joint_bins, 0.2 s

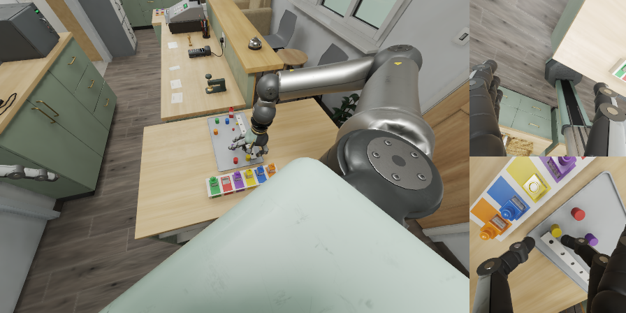R joints 94 78 -110 128 -73 -9 107, 375 -354 995, 4 5 -100, 86 51 6, 35, tips 0 -27 144, 23 100 132, 0 26 146, -23 98 133. L joints 144 40 -132 110 -75 35 -121, 491 268 1253, 0 0 -100, 0 -100 0, 126, tips 0 76 145, 23 -74 147, 0 -74 147, -23 -74 147. Torso joints 864. Base. Head -38 57. Camera 109 -44 1578, 43 -34 -84, -62 -79 0

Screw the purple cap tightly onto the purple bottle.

121 109 130 99 136 136 42 73 128 128 128 128 129 127 128 128 128 128 129 127 128 129 128 129 128 128 128 255 128 128 128 128 128 128 128 128 128 128 128 128 128 128 128 128 128 128
